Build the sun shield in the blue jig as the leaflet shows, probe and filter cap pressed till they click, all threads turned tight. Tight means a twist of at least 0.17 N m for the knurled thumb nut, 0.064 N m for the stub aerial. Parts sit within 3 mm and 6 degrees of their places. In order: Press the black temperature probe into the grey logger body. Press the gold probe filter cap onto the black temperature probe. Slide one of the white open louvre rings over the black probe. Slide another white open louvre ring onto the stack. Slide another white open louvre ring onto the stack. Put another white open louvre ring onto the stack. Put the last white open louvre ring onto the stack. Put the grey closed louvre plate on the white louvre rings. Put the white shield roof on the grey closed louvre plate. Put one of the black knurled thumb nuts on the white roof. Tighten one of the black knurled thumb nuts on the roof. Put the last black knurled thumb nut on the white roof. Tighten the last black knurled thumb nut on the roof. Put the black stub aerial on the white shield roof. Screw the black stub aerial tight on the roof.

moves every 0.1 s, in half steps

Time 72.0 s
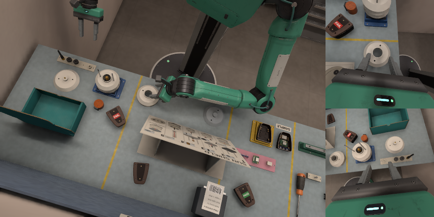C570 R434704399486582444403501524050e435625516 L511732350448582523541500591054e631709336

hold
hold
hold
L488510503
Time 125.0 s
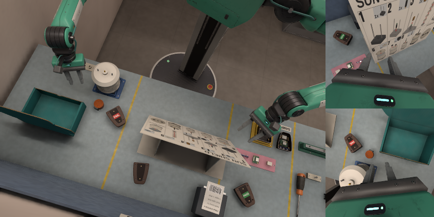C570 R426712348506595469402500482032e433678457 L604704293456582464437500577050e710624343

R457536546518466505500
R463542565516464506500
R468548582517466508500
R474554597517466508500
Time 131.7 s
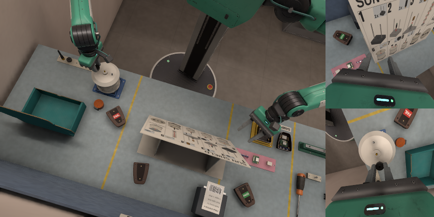C570 R445711367500600500464500407023e430672457 L603704293456582464437500577050e710625343

R502502508
R498502507
R495500504
R494500502
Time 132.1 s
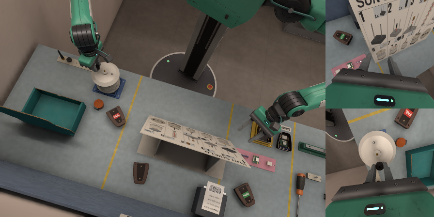C570 R445711367501600500464500407022e430672458 L604704293456582464437500577050e710625343

R496500499
R499498496
R501498496
R503498497
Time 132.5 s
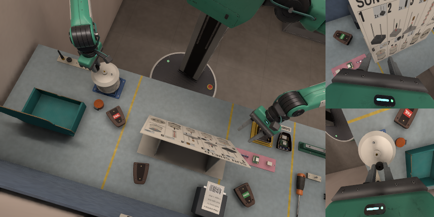C570 R445711366501600500464500407022e430672457 L604704293456582464437500577050e710625343

R504498501
R506498505
R502498506
R497500505
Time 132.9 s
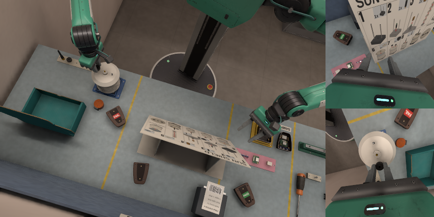C570 R446711367500600500464500407022e430672457 L603704293456582464437500577050e710625343

R497502503
R499506502
hold
hold
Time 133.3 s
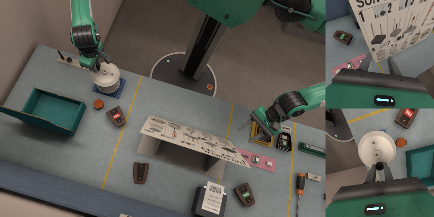C570 R445712367500600500464500407022e430672457 L604704293456582464437500577050e710625343

hold
R499506502
R499514502500506500500
R499512502500542500500
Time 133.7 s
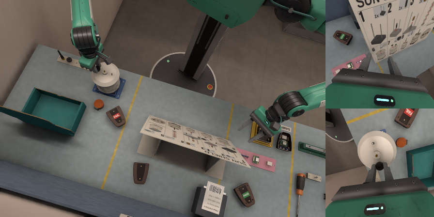C570 R445714367501600500460500408022e430673457 L604703293455582464437500577050e710625343

R499506502501582502500
R499506502502604499500e513528496
R497506503502608499500
R497504503502608499500e508514498
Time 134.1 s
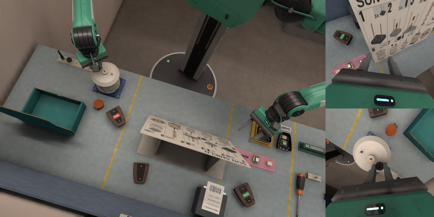C570 R446714367501600500409500458022e432677457 L604704293455582464437500577050e710625343

R497506503502610499500e502504499
R499504502502610499500
R499504502502608501500e499498498
R499504502502608501500
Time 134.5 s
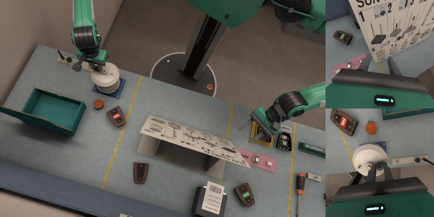C570 R446714367500600500403500524022e433677457 L604704293455582464437500577050e710625343

R497504503502610499500e502502499
R499504502502610499500e498498501
R499504504502610499500
R499504504502608499500e503508497
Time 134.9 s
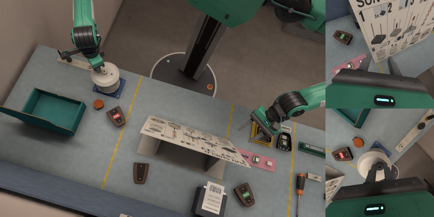C570 R446714367500600499456501590022e433677457 L604704293455582464437500577050e710625343

R499504504502608499500e499498498
R499504504504608499500
R499504504504610499500e501500496
R499504504504610499500e499498496
